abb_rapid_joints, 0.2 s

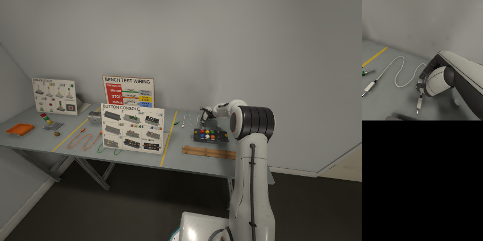R joints -1 42 85 -124 -19 151, 831 110 884, 7 35 -93, 100 -7 5, 6, tips 21 46 177, 22 85 179, 9 62 105, -14 57 94, -31 56 84. Torso joints 504. Base. Head 8 41. Camera 26 168 1578, 75 11 -66, 14 -99 0
MoveAbsJ [-0.9,42.0,84.8,-123.8,-19.5,151.4], vmax, fine, tool0;
g_MoveTo 6.2;
Set_thumb [21.1,45.9,176.8];
Set_index [22.3,85.0,178.7];
Set_middle [9.1,61.8,105.5];
Set_ring [-14.3,56.8,94.0];
Set_little [-30.6,55.5,84.3];
Set_torso [503.5];
Set_base [0.0,0.0,0.0];
Set_head [8.1,41.0];

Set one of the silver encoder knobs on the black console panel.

g_MoveTo 0.0;
Set_thumb [22.1,50.9,175.8];
Set_index [23.3,79.0,176.7];
Set_middle [9.1,61.8,103.5];
Set_ring [-14.3,57.8,92.0];
Set_little [-30.0,55.6,83.7];
Set_head [7.9,41.0];
